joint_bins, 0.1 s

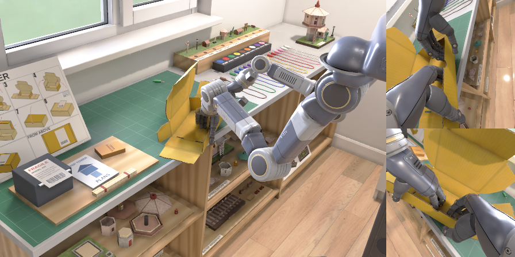R joints 9 31 -24 76 34 -69 -7, 568 -49 807, -10 26 -96, 90 43 2, 27, tips 15 26 124, 21 68 125, 4 68 125, -13 68 122, -28 71 109. L joints 6 30 -25 77 29 -74 -30, 541 52 778, -3 5 -100, -66 75 6, 96, tips 15 10 124, 21 -103 125, 2 -107 123, -13 -104 122, -28 -102 103. Torso joints 547. Base. Camera -199 1167 1572, 51 -70 -50, -78 -62 6

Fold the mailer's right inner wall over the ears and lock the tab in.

128 128 128 128 128 128 128 47 128 128 128 128 128 128 128 128 128 128 128 128 128 128 128 128 128 128 128 128 128 128 255 128 128 128 128 128 128 128 128 128 128 128 128 128 128 128 128 128 128 128
